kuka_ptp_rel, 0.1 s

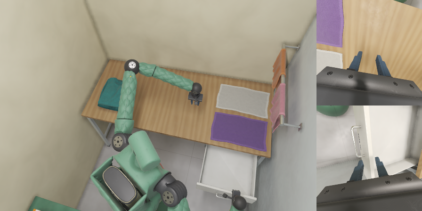R joints -45 53 37 137 -109 76 -109, 419 -499 847, 31 27 -91, 72 56 41, 35. L joints 120 38 -124 110 108 -70 91, 731 154 1052, 0 0 -100, -50 87 0, 41. Torso joints 668. Base. Camera -103 -501 2698, 31 44 -84, 72 -69 -10

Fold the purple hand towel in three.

R: PTP_REL {A1 2.55, A2 3.96, A3 -3.32, A4 -0.93, A5 0.20, A6 0.21, A7 1.64}
